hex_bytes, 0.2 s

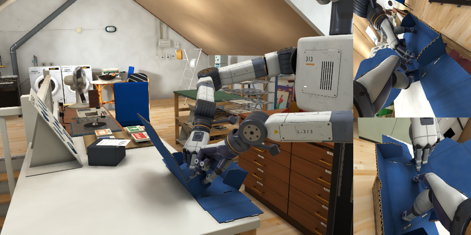R 69 399 937, -2 100 -2, -34 -3 -94, 96, tips 16 -10 122, 24 106 124, 7 106 125, -10 41 66, -21 39 60. L 74 366 793, -48 86 -17, 34 0 -94, 17, tips 13 -52 118, 21 -105 124, 4 -64 119, -10 -40 66, -21 -39 60. Base. Camera 1264, -1 22 98, 100 3 0

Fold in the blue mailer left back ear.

80080080080080080000080080080080080080080080080080080080080080080087B806811800800800FA7800800800800800800800800800800800800800800800800800800
